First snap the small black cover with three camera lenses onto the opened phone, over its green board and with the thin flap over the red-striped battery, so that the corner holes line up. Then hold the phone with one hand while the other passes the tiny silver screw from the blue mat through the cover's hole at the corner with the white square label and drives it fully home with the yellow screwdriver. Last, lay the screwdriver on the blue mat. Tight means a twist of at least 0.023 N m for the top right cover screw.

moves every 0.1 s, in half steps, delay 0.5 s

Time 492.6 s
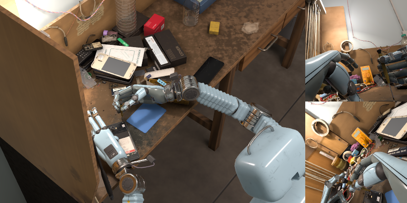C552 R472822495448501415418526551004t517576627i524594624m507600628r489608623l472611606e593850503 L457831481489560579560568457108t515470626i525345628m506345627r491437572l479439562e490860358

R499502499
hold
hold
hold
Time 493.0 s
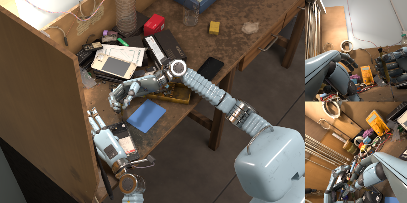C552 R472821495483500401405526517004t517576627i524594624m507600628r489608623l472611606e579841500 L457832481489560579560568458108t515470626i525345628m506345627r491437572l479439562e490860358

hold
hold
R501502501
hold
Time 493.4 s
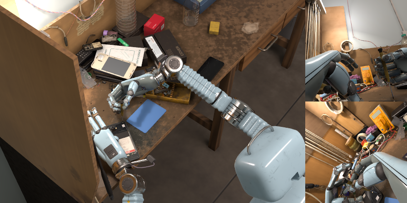C552 R471821495488500401404526512004t517576627i524594624m507600628r489608623l472611606e574837499 L457832481489560579560568457108t515470626i525345628m506345627r491437572l479439562e490860358

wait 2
R499500501497500500500
R497500503494500497500
hold
R499498499499502499500
hold
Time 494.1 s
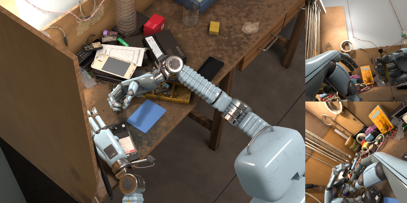C552 R472822495488500401404526512004t517576627i524594624m507600628r489608623l472611606e575838499 L457832481489560579560568457108t515470626i525345628m506345627r491437572l479439562e490860358

R500500500500500500500
hold
hold
hold
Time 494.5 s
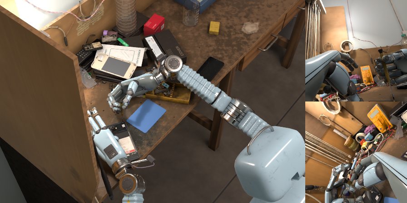C552 R471822495487498401405528512004t517576627i524594624m507600628r489608623l472611606e574837498 L457832481489560579560568457108t515470626i525345628m506345627r491437572l479439562e490860358

hold
R503500500
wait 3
R501500499
R500502497
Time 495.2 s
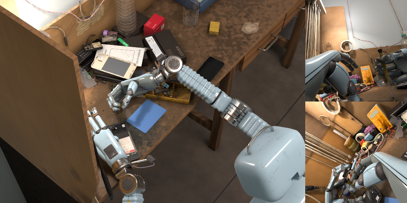C552 R471822495487498401405528512004t517576627i524594624m507600628r489608623l472611606e574837498 L457832481489560579560568457108t515470626i525345628m506345627r491437572l479439562e490860358

R500504500
R500504500
R500504500
R500504500500502500500
R503504500500510500500
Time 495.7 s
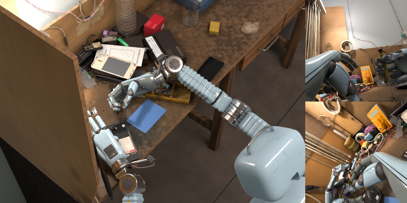C552 R471822495487498401405528512004t517576627i524594624m507600628r489608623l472611606e575838499 L457832481489560579560568457108t515470626i525345628m506345627r491437572l479439562e490860358

R506504500501522499500
R507504502500536497500
R507506499499546499500
R510506496500550500500
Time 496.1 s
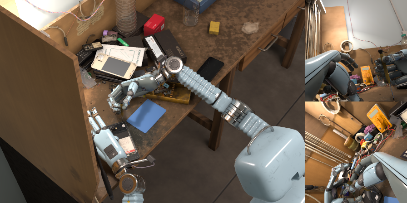C552 R471822495487498401405528512004t517576627i524594624m507600628r489608623l472611606e575838498 L457831481489560579560568457108t515470626i525345628m506345627r491437572l479439562e490860358

R511506495500548500500
R510506490500548500500e538518508
R509506489500548500500e509534489
R506506492499548501500e485546473
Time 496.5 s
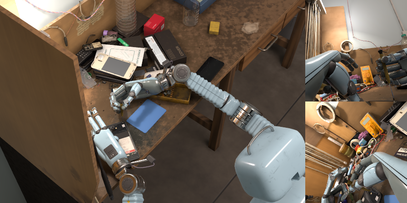C552 R471823496467498406409528532005t518576627i524594624m507600628r489608623l472611606e583845501 L457832481489560580560568457108t515470626i525345628m506345627r491437572l479439562e490860358

R504506493499550501500
R504506493500550500500
R504504493499550499500
R503504492497550500500
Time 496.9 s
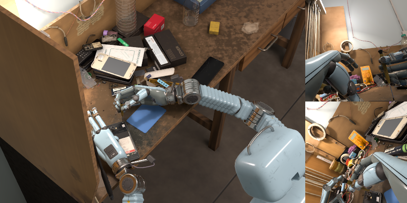C552 R472823495434499424427527563005t518576627i524594624m507600628r489608623l472611606e596849504 L457832481489560580560568457108t515470626i525345628m506345627r491437572l479439562e490860359

R500506489499550501500e434512450
R500506489500550500500e433502451
R500504489500550500500e433494448
R500504489500540500500
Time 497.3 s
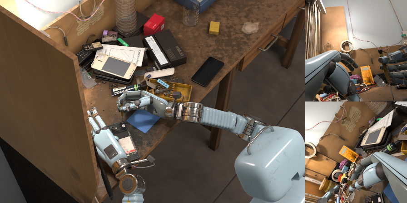C552 R472823495411498454455527585005t518576627i524594624m507600628r489608623l472611606e589859497 L457832481489560580560568458108t515470626i525345628m506345627r491437572l479439562e490860359

R500504492499528501500e458500457
R500502497497516500500e474506467
R499498499499506499500e486506480
R500496500e493502490
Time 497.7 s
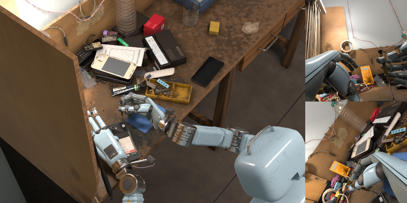C552 R472822495401498489489527596005t518576627i524594624m507600628r489608623l472611606e575862486 L457832481489560580560568458108t515470626i525345628m506345627r491437572l479439562e490860359

R500494500500498500500
R500494503500486500500
R501496507500474500500
R501498510500460500500
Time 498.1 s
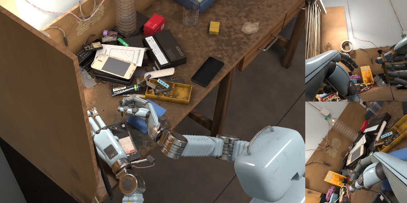C552 R472822494400497507506527596005t518576627i524594624m507600628r489608623l472611606e566861478 L457832481489560580560568458108t515470626i525345628m506345627r491437572l479439562e490860359

R498500510500448500500e569508553
R497500511501444501500e575498561
R498498510501444501500e571488559
R498500510500444500500
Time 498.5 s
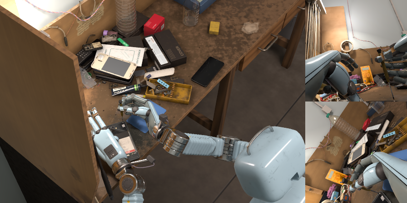C552 R472821494400498500500527596004t517576627i524594624m507600628r489608623l472611606e567862478 L457831481489560580560568457108t515470626i525345628m506345627r491437572l479439562e489860359

R498500510500444500500
R496498510500444500500
R496498510500444500500
R494498511500444500500
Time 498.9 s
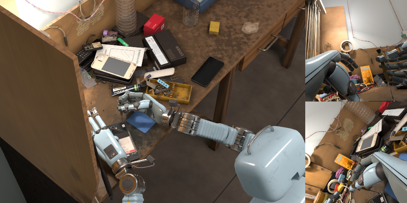C552 R472821495407498463464527589004t517576627i524594624m507600628r489608623l472611606e580864488 L457831481489560580560568457108t515470626i525345628m506345627r491437572l479439562e490860358

R493498513500446500500e474460508
R491496511500446500500e442468489
R490496504500446500500
R492496500501456501500
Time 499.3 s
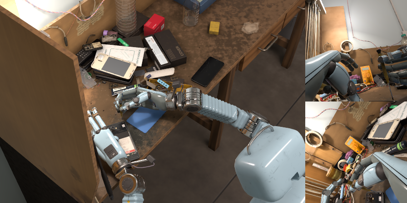C552 R471822494431498428430528566004t517576627i524594624m507600628r489608623l472611606e592857499 L457831481489560580560568457108t515470626i525345628m506345627r491437572l479439562e489860358

R496498499501466501500
R497500500503482500500
R499502499
R500504500
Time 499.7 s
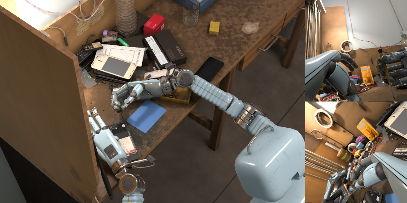C552 R471822496467497406409528531004t517576627i524594624m507600628r489608623l472611606e587847502 L457831481489560579560568457108t515470626i525345628m506345627r491437572l479439562e490860358

hold
hold
hold
R500500500497500500500
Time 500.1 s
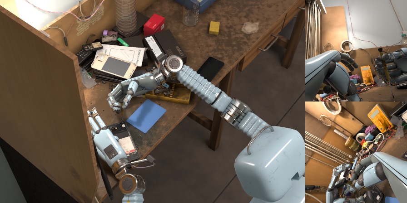C552 R471821495488498401404527511004t517576627i524594624m507600628r489608623l472611606e574837498 L457832481489560579560568458108t515470626i525345628m506345627r491437572l479439562e490860358

R500502500
hold
hold
hold
R500500500
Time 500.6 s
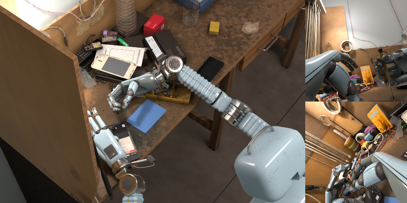C552 R471822495487498401405528512004t517576627i524594624m507600628r489608623l472611606e575838498 L457832481489560579560568457108t515470626i525345628m506345627r491437572l479439562e490860358

R500502500
hold
R500504500
hold
R500504500500502500500
R503504500499510499500
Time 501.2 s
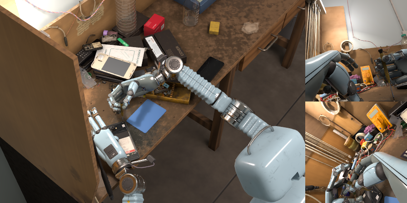C552 R471822495487497401405528512004t517576627i524594624m507600628r489608623l472611606e574838498 L457832481489560579560568457108t515470626i525345628m506345627r491437572l479439562e490860358

R504504501499522499500
R507504502501536499500
R510504499501546499500
R511506497500550500500
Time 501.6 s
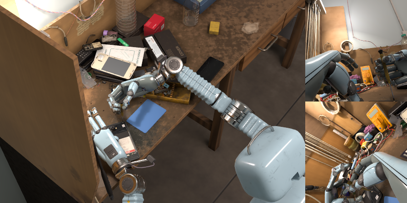C552 R471822495487497401405528512004t517576627i524594624m507600628r489608623l472611606e574838498 L457831481489560579560568457108t515470626i525345628m506345627r491437572l479439562e490860358

R510506493499548501500
R510506490500548500500
R509506489500548500500
R507506490499548501500
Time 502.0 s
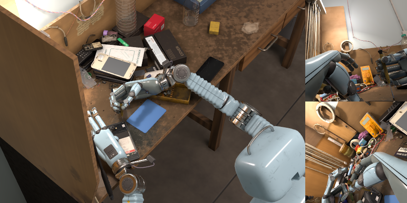C552 R471823496466498406409528532005t518576627i524594624m507600628r489608623l472611606e583845500 L457832481489560580560568457108t515470626i525345628m506345627r491437572l479439562e490860358

R504506493497550500500
R504506493499550499500
R504504493500550500500
R503504492499550501500
